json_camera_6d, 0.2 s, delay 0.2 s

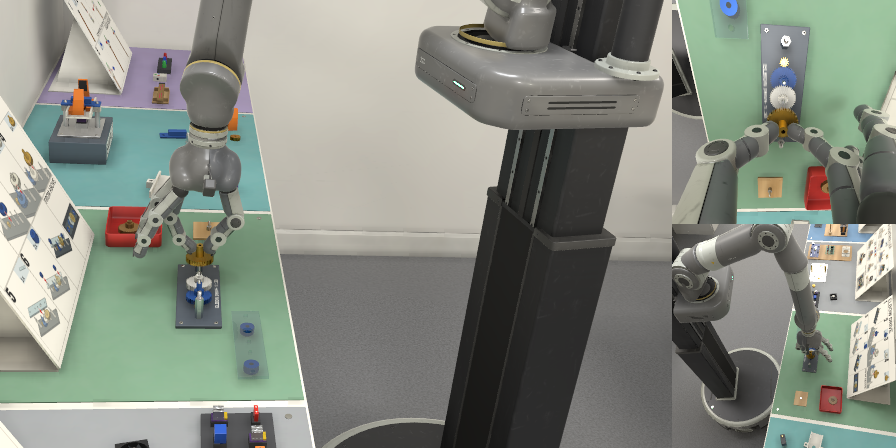R -225 29 1418, -14 90 42, -98 -6 -19, 8, tips 0 -18 175, 30 94 177, 0 14 178, -30 95 177. Camera 1502, 10 -90 -43
{"arm": {"position": [-0.225, 0.029, 1.418], "rotation": [0.142, 0.439, -0.887, -0.980, -0.063, -0.188], "gripper": 0.008, "thumb": [0.000, -0.018, 0.175], "index": [0.030, 0.094, 0.177], "middle": [0.000, 0.014, 0.178], "ring": [-0.030, 0.095, 0.177]}}

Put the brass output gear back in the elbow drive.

{"arm": {"position": [-0.226, 0.034, 1.420], "rotation": [0.181, 0.442, -0.879, -0.972, -0.059, -0.230], "gripper": 0.000, "thumb": [0.000, -0.007, 0.171], "index": [0.030, 0.094, 0.177], "middle": [0.000, -0.003, 0.170], "ring": [-0.030, 0.094, 0.177]}}
